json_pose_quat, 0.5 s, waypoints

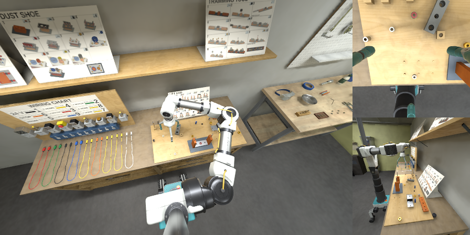R 461 -60 234, -2 0 -100, -52 -85 1, 141, tips 0 -78 200, 66 38 200, -67 38 200. Base. Camera 51 -23 1085, 53 -11 -84, -21 -98 0
{"arm": {"position": [0.461, -0.060, 0.234], "rotation": [0.003, 0.962, -0.272, -0.007], "gripper": 0.141, "thumb": [0.000, -0.078, 0.200], "index": [0.066, 0.038, 0.200], "middle": [-0.067, 0.038, 0.200]}, "base": [0.000, 0.000, 0.000]}

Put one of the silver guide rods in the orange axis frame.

{"arm": {"position": [0.588, 0.046, 0.208], "rotation": [0.000, 0.972, -0.234, 0.000], "gripper": 0.099, "thumb": [0.000, -0.055, 0.200], "index": [0.046, 0.026, 0.200], "middle": [-0.047, 0.027, 0.200]}}
